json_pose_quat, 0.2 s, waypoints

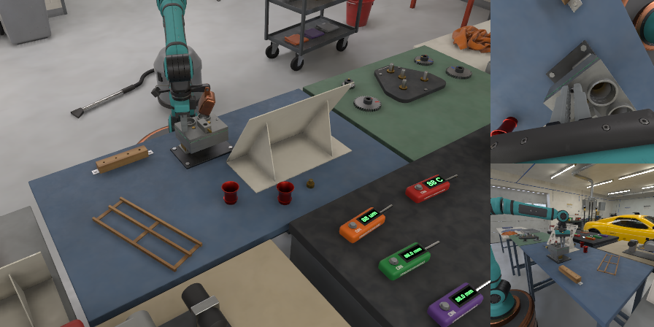R 562 -1 130, -1 0 -100, -100 6 1, 8. Base. Camera 1912 -7 1030, -77 12 -62, 16 99 0
{"arm": {"position": [0.562, -0.001, 0.130], "rotation": [0.002, 0.687, -0.726, -0.002], "gripper": 0.008}, "base": [0.000, 0.000, 0.000]}

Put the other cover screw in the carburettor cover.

{"arm": {"position": [0.562, -0.001, 0.128], "rotation": [0.002, 0.433, -0.901, -0.003], "gripper": 0.000}}
